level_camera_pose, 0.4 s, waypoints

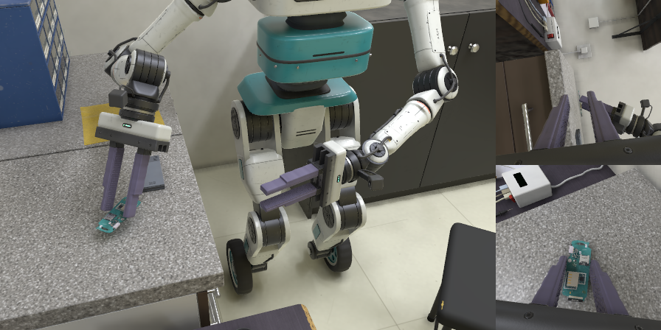R -241 541 609, -22 82 -53, -92 0 38, 38. L 36 546 642, -86 0 -50, 0 -100 0, 30. Camera 581, 0 59 81, 100 1 0
R440635402478582447408500538038 L509636410414500450500400500030

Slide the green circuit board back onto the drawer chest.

R438640402477582447408500540034
